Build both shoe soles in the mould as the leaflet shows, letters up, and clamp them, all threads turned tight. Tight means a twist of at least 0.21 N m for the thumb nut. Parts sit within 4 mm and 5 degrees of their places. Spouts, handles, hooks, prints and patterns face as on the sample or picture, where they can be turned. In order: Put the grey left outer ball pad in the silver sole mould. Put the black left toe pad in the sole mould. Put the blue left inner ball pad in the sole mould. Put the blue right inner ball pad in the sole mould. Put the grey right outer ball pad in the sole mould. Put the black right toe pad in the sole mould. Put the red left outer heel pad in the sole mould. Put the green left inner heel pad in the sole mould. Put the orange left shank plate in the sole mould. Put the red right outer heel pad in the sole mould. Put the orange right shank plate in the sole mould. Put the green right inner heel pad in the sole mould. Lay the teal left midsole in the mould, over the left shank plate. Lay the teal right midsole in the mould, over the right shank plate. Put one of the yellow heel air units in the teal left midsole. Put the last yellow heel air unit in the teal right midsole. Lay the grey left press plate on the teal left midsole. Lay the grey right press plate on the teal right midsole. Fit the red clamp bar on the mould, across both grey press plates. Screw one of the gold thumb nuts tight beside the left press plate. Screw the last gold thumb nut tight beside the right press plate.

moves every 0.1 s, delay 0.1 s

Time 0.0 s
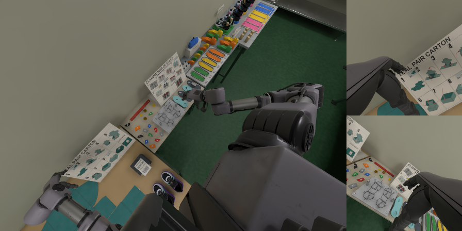C571 R530676334500600500420500560096t515488623i526605624m505606625r484606622l460602603e627603306 L351692219500600500580500440096t515512623i526395624m505394625r484394622l460398603e445642176 E447571

hold
L501501499500501500500
L506504497499504499500
L515510492497511498500
L526516487496518497500
L537520483496525497500
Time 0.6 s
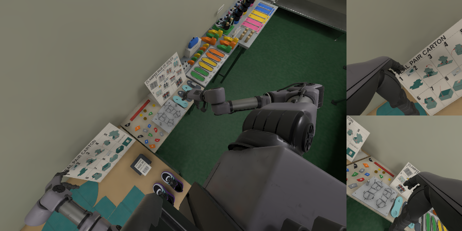C571 R530676334500600500420500560096t515488623i526605624m505606625r484606622l460602603e627603306 L354694218501600498576498435096t515512623i526395624m505394625r484394622l460398603e446642174 E447571

L545521481497531497500
L551520481498536497500
L554517481500538498500
L555512483503538499500
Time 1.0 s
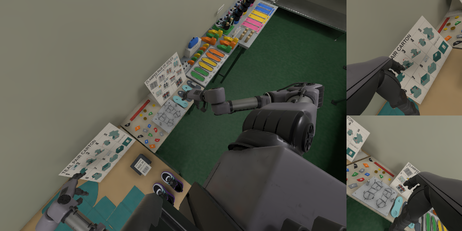C571 R530676334500600500420500560096t515488623i526605624m505606625r484606622l460602603e627603306 L368701212503600493549492413096t515512623i526395624m505394625r484394622l460398603e452644162 E447571

L552508486505536499500
L545505489505531499500
L535502493505524499500
L522501496504515499500
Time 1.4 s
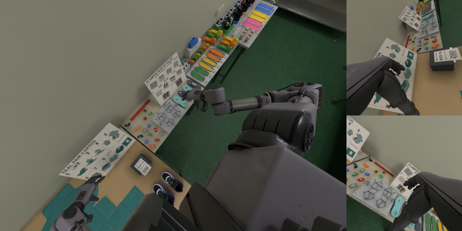C571 R530676334500600500420500560096t515488623i526605624m505606625r484606622l460602603e627603306 L391705205500600496495496400096t515512623i526395624m505394625r484394622l460398603e459643148 E447571

L510500498502507499500
hold
hold
hold
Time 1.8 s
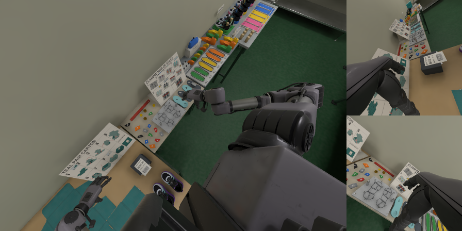C571 R530676334500600500420500560096t515488623i526605624m505606625r484606622l460602603e627603306 L397706204500600500481500402096t515512623i526395624m505394625r484394622l460398603e460643145 E447571

hold
Lm500513500r500505501
Lm500539491r502528499l503515506
Lm500556468r505559477l510546501
Li500501500m500546454r504558451l513562477
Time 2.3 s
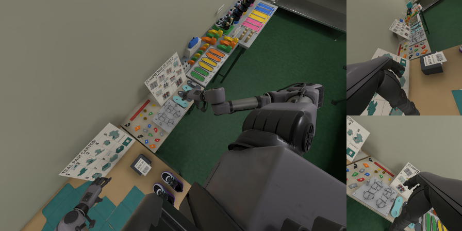C571 R530676334500600500420500560096t515488623i526605624m505606625r484606622l460602603e627603306 L397706204500600500481500402094t515512623i526395624m505410624r485403623l461401605e460643145 E447571

Lm500523460r502534448l509546453
Lr500508467
Lr500500489
Lm500500498r500500497l500500495
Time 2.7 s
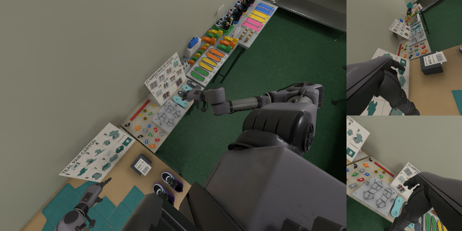C571 R530676334500600500420500560096t515488623i526605624m505606625r484606622l460602603e627603306 L397706204500600500482500402071t515512623i526396624m505456575r489460568l473463564e460643145 E447571

Ll500499496 B500500499
B500499494
B501498486
B501498477
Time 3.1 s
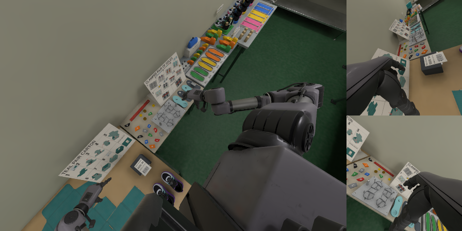C571 R530676334500600500420500560096t515488623i526605624m505606625r484606622l460602603e627603306 L397706205500600500481500402071t515512623i526396624m505456574r489460566l473462560e460643145 E447571

B502497468
B502496460
B502494451
B502494443
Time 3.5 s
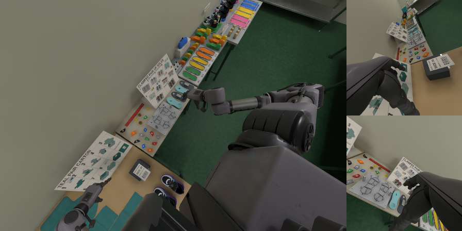C571 R527674329500600500420500560096t515488623i526605624m505606625r484606622l460602603e624602301 L393704200500600500481500402071t515512623i526396624m505456574r489460566l473462560e456641141 E447571

B503493437
B503493431
B503492427
B503491422
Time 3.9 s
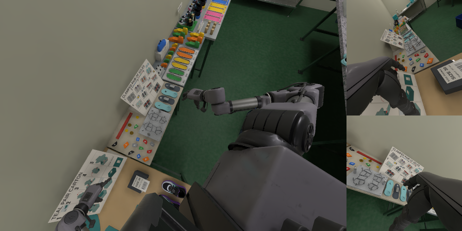C571 R532673332500600500422500563096t515488623i526605624m505606625r484606622l460602603e626600302 L395703206500600500478500402071t515512623i526396624m505456574r489460566l473462560e458640143 E447571

B503491417
B504491415
B504491414
B504490411
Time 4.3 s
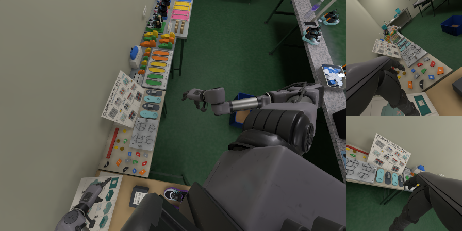C571 R530672330500600500420500561096t515488623i526605624m505606625r484606622l460602603e626599301 L396702201500600500481500402071t515512623i526396624m505456574r489460566l473462560e458639141 E447571

B503490413
B503490413
B503491414
B504491417
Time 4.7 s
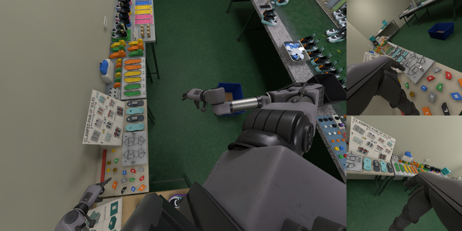C571 R533672332500600500424500565096t515488623i526605624m505606625r484606622l460602603e626599300 L393702210500600500476500403071t515512623i526396624m505456574r489460566l473462560e454639145 E447571

B503491419
B503492425
B503493431
B503493436
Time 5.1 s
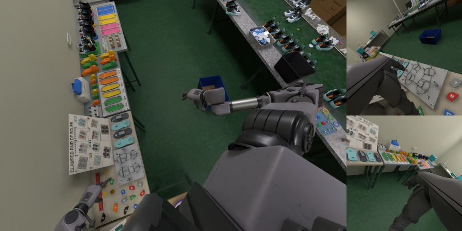C571 R530673330500600500422500563096t515488623i526605624m505606625r484606622l460602603e623600301 L393703205500600499478500402071t515512623i526396624m505456574r489460566l473462560e455640142 E447571

B503494443
B502494448
B502495457
B501496466
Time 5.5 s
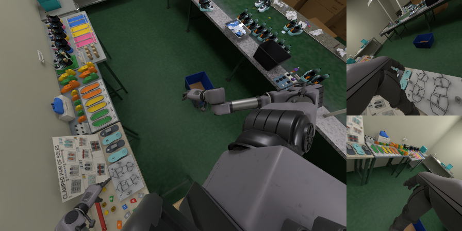C571 R529673332500600500421500561096t515488623i526605624m505606625r484606622l460602603e625600305 L396703204500600500481500402071t515512623i526396624m505456574r489460566l473462560e459640143 E447571

B501498473
B501499482
B501499491
hold
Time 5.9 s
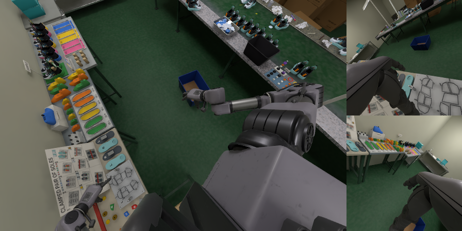C571 R531674330500600500421500561096t515488623i526605624m505606625r484606622l460602603e627601301 L397704202500600500480500402071t515512623i526396624m505456574r489460566l473462560e459641142 E447571

hold
hold
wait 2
E503500
E518499
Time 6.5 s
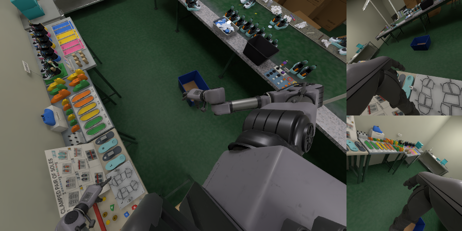C571 R530674330500600500420500561096t515488623i526605624m505606625r484606622l460602603e627601301 L397704201500600500481500402071t515512623i526396624m505456574r489460566l473462560e459641142 E447571

E544496
E576494
E609491
E635489
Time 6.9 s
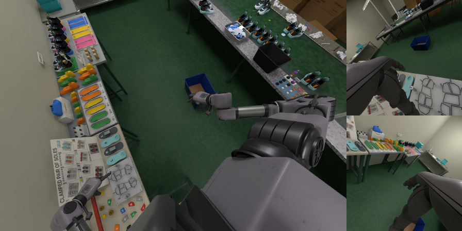C570 R538675330500600500426500567096t515488623i526605624m505606625r484606622l460602603e632602293 L394705213500600500472500404071t515512623i526396624m505456574r489460566l473462560e451642148 E455570

E654487
E663487
E664487
E655488
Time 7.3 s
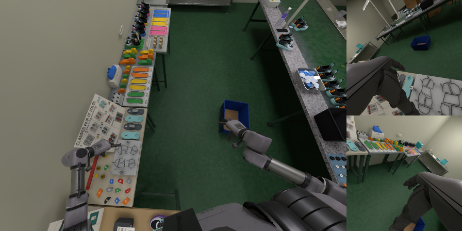C568 R576675294500600500473500596096t515488623i526605624m505606625r484606622l460602603e636603213 L392705270500600500426500433071t515512623i526396624m505456574r489460566l473462560e406642185 E489567

E638489
E612491
E578493
hold
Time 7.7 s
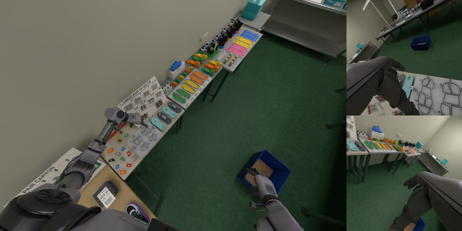C565 R599673237500600500534500594096t515488623i526605624m505606625r484606622l460602603e601600136 L436703325500600500401500489071t515512623i526396624m505456574r489460566l473462560e398640248 E520565

hold
hold
hold
hold
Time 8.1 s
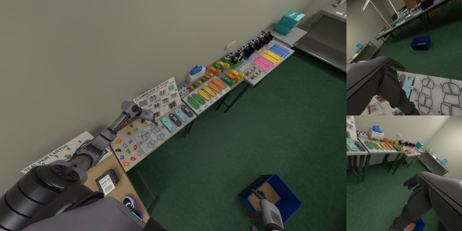C564 R595675214500600500553500585096t515488623i526605624m505606625r484606622l460602603e575603115 L454705335500600500401500510071t515512623i526396624m505456574r489460566l473462560e401642268 E532564

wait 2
R500501500e500501500 L500501500
R500506500e500506500 L500506500e500506500
R500513500e500513500 L500513500e500513500
R500521500e493527499 L500521500e501520500
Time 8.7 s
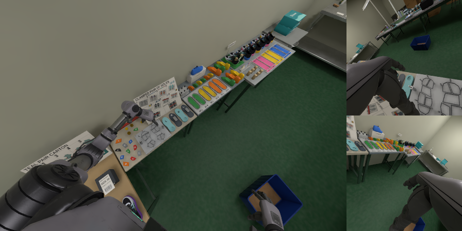C564 R595676213500600500554500584096t515488623i526605624m505606625r484606622l460602603e574603114 L455706335500600500401500511071t515512623i526396624m505456574r489460566l473462560e401643268 E532564

R500527500e482541499 L500527500e503523500
R499527501e483540499 L500526500e503523500
R499525501e491531500 L500524500e501523500
R500522500e502522500 L500522500e499523500
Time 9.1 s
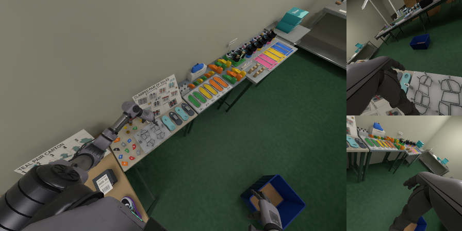C564 R599677212500600500552500585096t515488623i526605624m505606625r484606622l460602603e575606113 L457707332500600500400500509071t515512623i526396624m505456574r489460566l473462560e405641264 E532564

R500521500e503519500 L500521500e499522500
R500523500e500522500 L500522500e500522500
R500522500e500522500 L500522500e500522500
R500521500e502520500 L500521500e500522500
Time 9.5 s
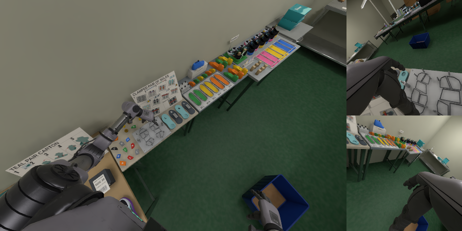C563 R600676217500600500552500585096t515488623i526605624m505606625r484606622l460602603e576606117 L457706336500600500400500509071t515512623i526396624m505456574r489460566l473462560e406641268 E532564

R500517500e514507501 L500517500e497521500
R500510500e520495502 L500510500e496515501
hold
hold
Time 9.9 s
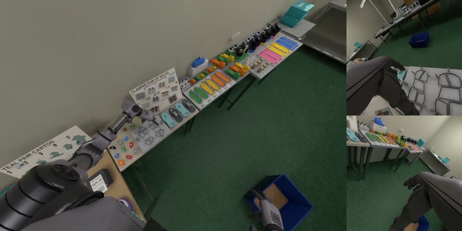C565 R595673215500600500553500585096t515488623i526605624m505606625r484606622l460602603e575601116 L454703336500600500401500510071t515512623i526396624m505456574r489460566l473462560e401640269 E532564

hold
hold
L500500499i500501501
L497500495500503500500t500497501i499508501
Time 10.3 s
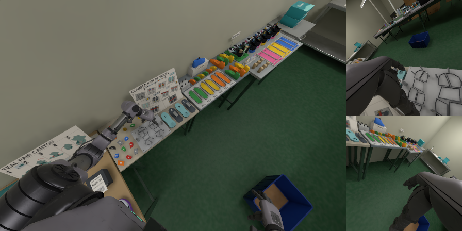C565 R595673215500600500553500585096t515488623i526605624m505606625r484606622l460602603e576600116 L454703336500600500401500510071t515512623i526396624m505456574r489460566l473462560e401640269 E532564

L492500488500508500500t500493501i499511501
L485501476500515500500t500490501i499513500
L478501467500521500500t500489501i499511500
L474501460500525500500t500490500i499510500
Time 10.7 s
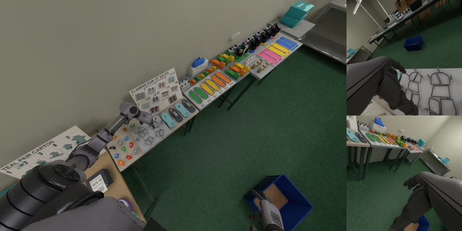C565 R595673215500600500553500585096t515488623i526605624m505606625r484606622l460602603e576600116 L450703330500600500403500524056t515504624i525409626m505456574r489460566l473462560e397638267 E532564

L472500456500528500500t500489500i500505500
L472501455499528500500t500499500
L473504455499528500500t500489500i499513499m500500498r500500498l500500499
L473511456499528500500t500499500i500502500m500501500r500499500l500501500
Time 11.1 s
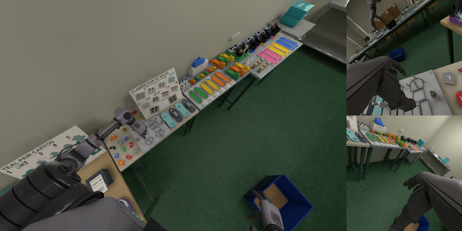C565 R595673215500600500553500585096t515488623i526605624m505606625r484606622l460602603e576600116 L439703312500600501419499559044t515495625i524416626m505456574r489460566l473462559e386634262 E532564

L473519456499528500500t500497500m500500501r500500501l500500501
L474527458499526500500t500499500i500499500m500500501r500500501l500500501
L477532463499523500500i500498500
L484534474500516500500
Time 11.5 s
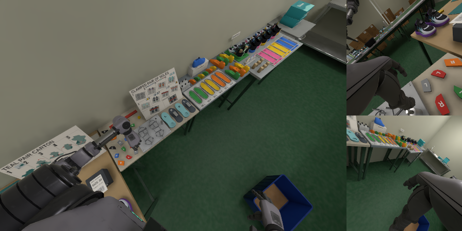C565 R595673215500600500553500585096t515488623i526605624m505606625r484606622l460602603e576600116 L429710297500600500444500583038t515491625i524419625m505457575r489460566l473463560e383634253 E532564

L491534485500509501500
L496532494500504501500
L500529499
L500522500
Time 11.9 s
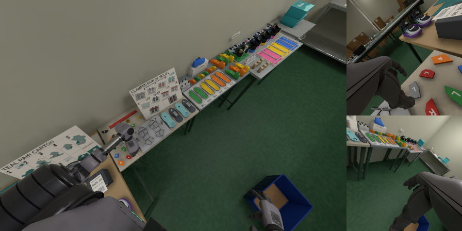C565 R595673215500600500553500585096t515488623i526605624m505606625r484606622l460602603e576600116 L424725289500600500458500591037t515489625i524418625m505457574r489460566l473463560e391640247 E532564

L501514500
L499507500
L500503501
hold
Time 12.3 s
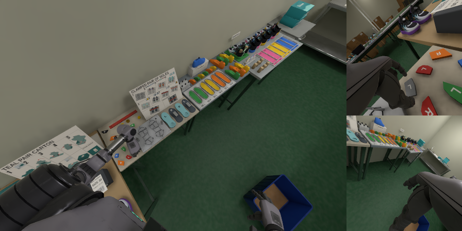C565 R595673215500600500553500585096t515488623i526605624m505606625r484606622l460602603e576600116 L425730289500600500458500591037t515489625i524418625m505457574r489460566l473463560e396643247 E532564

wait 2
L500502500
L501504500
L501505500
L501505500
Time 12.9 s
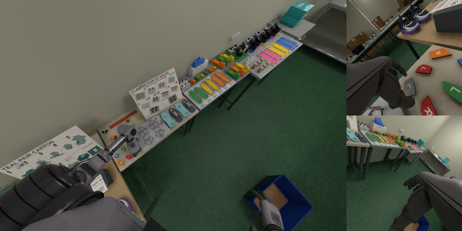C565 R595673215500600500553500585096t515488623i526605624m505606625r484606622l460602603e576600116 L425731289500600500458500591037t515489625i524418625m505457574r489460566l473463560e397643247 E532564

L500505500
L500504500
L500504500
L500504500
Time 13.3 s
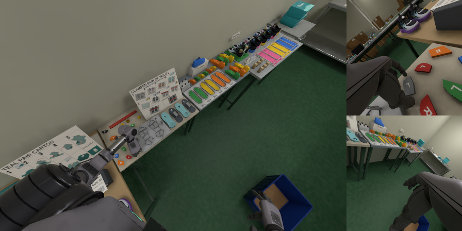C565 R595673215500600500553500585096t515488623i526605624m505606625r484606622l460602603e576600116 L425733289500600500458500591037t515489625i524418625m505457574r489460566l473463560e399644247 E532564

L500504500
L500500500
hold
hold
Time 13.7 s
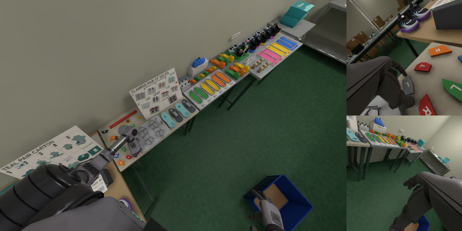C565 R595673215500600500553500585096t515488623i526605624m505606625r484606622l460602603e576600116 L425734289500600500458500591037t515489625i524418625m505457574r489460566l473463560e399644248 E532564

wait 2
Lt500501499
Li500501500
Lt500497500i500504500
L500500501t500495500i500505500
Li500505500
Lt500497500i500505500
Lt500497500i500505500
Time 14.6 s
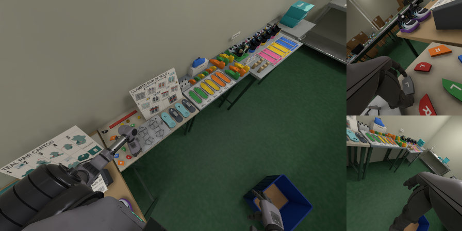C565 R595673215500600500553500585096t515488623i526605624m505606625r484606622l460602603e576600116 L425734289500600500458500591031t515485624i523422625m505457574r489460566l473463560e399644248 E532564

Lt500497500i500505500
Lt500496500i500505500
Lt500501500i500501500
Lt500496500i500504499m500500499r500500499l500500499
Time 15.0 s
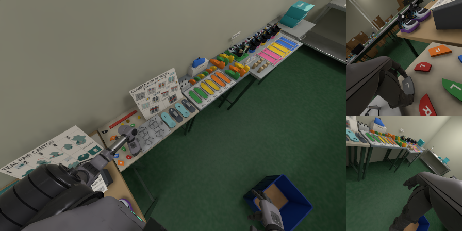C565 R595673215500600500553500585096t515488623i526605624m505606625r484606622l460602603e576600116 L425734289500600500458500591026t515483624i523426626m505457574r489460566l473463560e399644248 E532564

L500497500m500500497r500500497l500500497
L501491500t500495499
L500481500i500504500m500500497r500500497l500500497
L500471500m500500497r500500497
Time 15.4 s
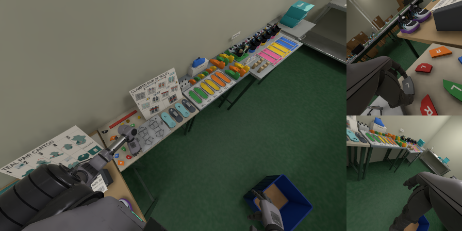C565 R595673215500600500553500585096t515488623i526605624m505606625r484606622l460602603e576600116 L425731289500600500458500591026t515482624i523427625m505456572r489460564l473463557e398644247 E532564

L499463501t501496500m500500497l500499498
L499459501
L501460504499499500500
L502465508499497500500m500500499r500499499
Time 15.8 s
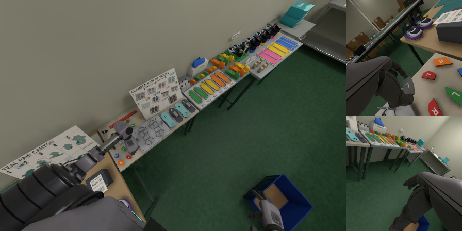C565 R595673215500600500553500585096t515488623i526605624m505606625r484606622l460602603e576600116 L425716290500600501458499591026t515482624i523427626m505456569r489460561l473462555e388638247 E532564

L506474520499493499500
L508485533500489499500
L511493545500486499500
L512498550500485500500
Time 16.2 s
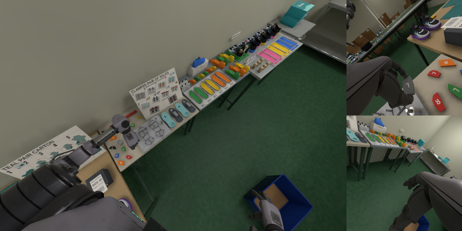C565 R595673215500600500553500585096t515488623i526605624m505606625r484606622l460602603e576600116 L427707299500600500448500585025t515482624i523427626m505456568r488459560l473462555e382632254 E532564

L512501550500484500500
L512502546500485500500
L509507536500488500500
L506514525501493500500
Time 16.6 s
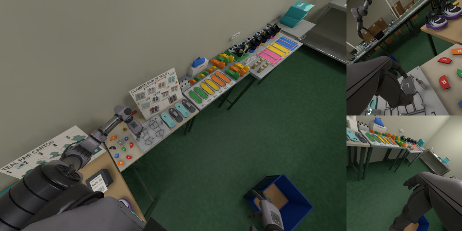C565 R595673215500600500553500585096t515488623i526605624m505606625r484606622l460602603e576600116 L432707319500600499431501572025t515482624i523427626m505456568r488459560l473462555e390635266 E532564

L503523511501496500500
L501528503
L501525500
L501517500
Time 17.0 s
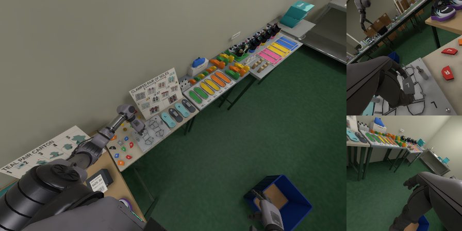C565 R595673215500600500553500585096t515488623i526605624m505606625r484606622l460602603e576600116 L433717323501600499427501569025t515482624i523427626m505456568r488459560l473462555e400638271 E532564

L500509500
hold
L499501500
hold
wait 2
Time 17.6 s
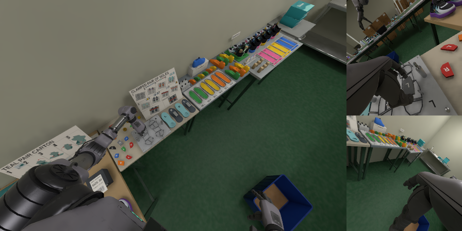C565 R595673215500600500553500585096t515488623i526605624m505606625r484606622l460602603e576600116 L433720323500600500427500569025t515482624i523427626m505456568r488459560l473462555e403640271 E532564

L500505500
L500511499
L501516499500499500500
L501518499
L501515500
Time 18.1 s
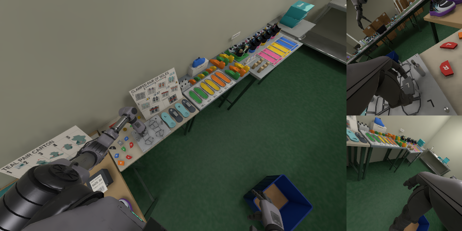C565 R595673215500600500553500585096t515488623i526605624m505606625r484606622l460602603e576600116 L433724323500600500427500568025t515482624i523427626m505456568r488459560l473462555e406641272 E532564

L500510500
L500506500
L500504500
hold
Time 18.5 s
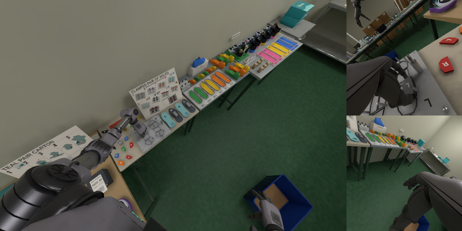C565 R595673215500600500553500585096t515488623i526605624m505606625r484606622l460602603e576600116 L433729323500600500427500568025t515482624i523427626m505456568r488459560l473462555e410641274 E532564

hold
L500500500
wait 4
L500501500t501498500i500502500
Lt500501500i500499500
